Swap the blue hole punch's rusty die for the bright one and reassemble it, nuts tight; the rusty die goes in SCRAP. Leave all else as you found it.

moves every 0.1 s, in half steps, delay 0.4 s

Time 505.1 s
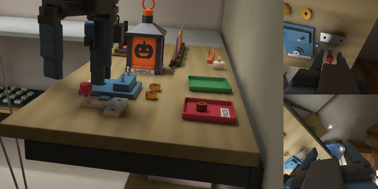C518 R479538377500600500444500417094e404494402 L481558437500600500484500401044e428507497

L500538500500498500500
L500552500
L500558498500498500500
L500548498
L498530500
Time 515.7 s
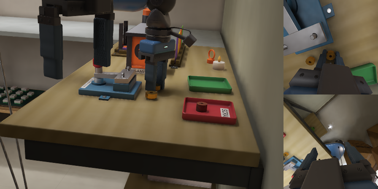C518 R479538377500600500444500417094e404494402 L513573476500600500564500577029e438505501

L434456509
L432478509500498500500
L442494507
L460504505500498502500
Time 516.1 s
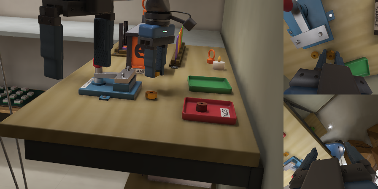C518 R479538377500600500444500417094e404494402 L511562476500600500563500578029e435506501

L478508503
hold
L498502500
hold
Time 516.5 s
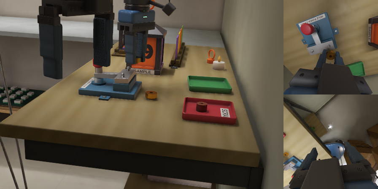C518 R479538377500600500444500417094e404494402 L497556477501600500561500579029e423507505

hold
L498502500
L498508500
L500510500
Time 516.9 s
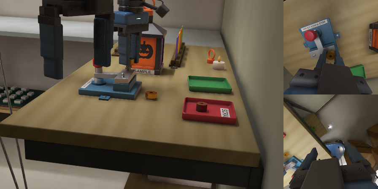C518 R479538377500600500444500417094e404494402 L495557478500600500561500580029e421508506

L500510500
hold
hold
hold
